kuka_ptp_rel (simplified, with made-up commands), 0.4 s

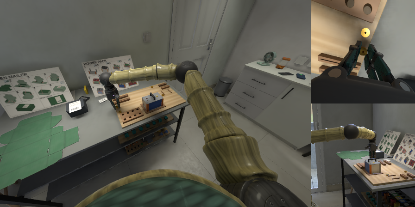R joints 98 15 77 86 98 80 -125, 782 107 61, 0 0 -100, -24 97 0, 19. Torso joints 564. Camera 131 -23 618, 71 -21 -67, -28 -96 0

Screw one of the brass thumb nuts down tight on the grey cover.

PTP_REL {A1 2.68, A2 6.94, A3 0.89, A4 5.00, A5 1.23, A6 2.19, A7 -12.05}
GRIP(0.0)
